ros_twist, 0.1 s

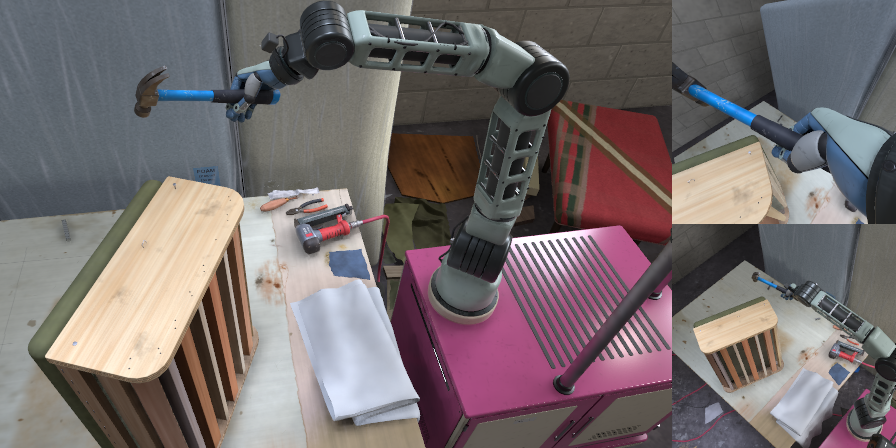R 833 -103 633, 55 42 -72, 45 -88 -17, 0, tips 11 43 100, 17 39 103, 3 45 104, -10 42 100, -23 48 91. Camera 826 672 1167, -17 -67 -73, -98 19 5

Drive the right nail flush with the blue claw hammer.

twist: {linear: {x: -0.004, y: 0.008, z: 0.002}, angular: {x: 0.48, y: 0.15, z: 0.05}}
gripper: {position: 0.000}
thumb: {thumb_x: 0.000, thumb_y: 0.000, thumb_z: 0.000}
index: {index_x: 0.000, index_y: 0.000, index_z: 0.000}
middle: {middle_x: 0.000, middle_y: 0.000, middle_z: 0.000}
ring: {ring_x: 0.000, ring_y: 0.000, ring_z: 0.000}
little: {little_x: 0.000, little_y: 0.000, little_z: 0.000}
